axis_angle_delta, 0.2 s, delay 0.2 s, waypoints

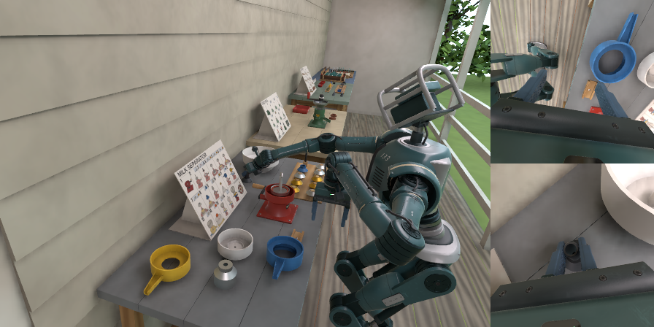R 754 -235 760, 62 -35 -71, -49 -87 0, 22. L 273 302 922, 1 -1 -100, 100 2 1, 85. Base. Camera 245 1236 1497, 30 -86 -40, -94 -35 4

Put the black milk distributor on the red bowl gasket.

right position: -0.2 0.2 2.3; rotation: -0.02 0.07 1.00 0.5; gripper: 1.0
left position: 0.1 0.0 0.0; rotation: 0.92 -0.39 0.02 0.5
base: 0.0 0.0 0.0
